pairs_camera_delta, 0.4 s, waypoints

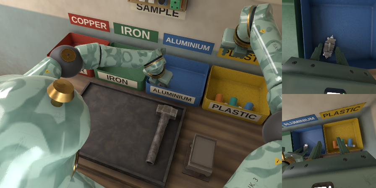R 316 -139 715, 16 18 97, 95 23 -20, 49. L 90 -49 924, 23 32 92, 83 43 -36, 42. Base. Camera 711, 0 -65 -76

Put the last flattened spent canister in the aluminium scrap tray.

R: position x=+0 y=+0 z=+0 | L: position x=-3 y=-32 z=-44 rotation rx=+0.2 ry=+0.6 rz=+0.2 | base forward=+0 left=+0 turn_left=+0.0
